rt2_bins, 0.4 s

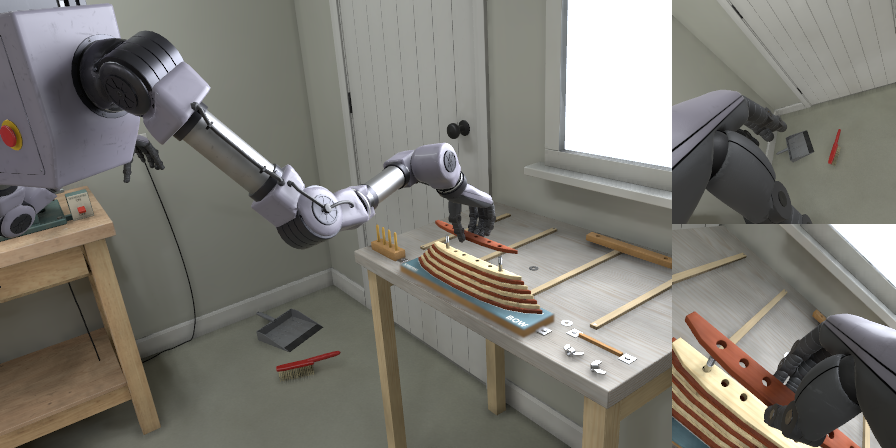R 569 -533 144, 0 1 -100, 92 -40 -1, 19, tips 15 29 124, 22 64 125, 5 63 125, -12 61 121, -30 59 110. L 459 354 294, 1 0 -100, -100 1 -1, 96, tips 15 12 123, 26 -105 124, 5 -106 125, -16 -106 122, -39 -100 104. Base. Camera -568 -919 661, 78 50 -36, 50 -86 -13

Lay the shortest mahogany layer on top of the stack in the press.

0 129 128 119 128 126 130 243 128 128 128 128 128 128 128 128 128 128 128 128 128 128 128 128 128 128 128 128 128 0 128 128 128 128 128 128 128 128 128 128 128 128 128 128 128 128 128 128
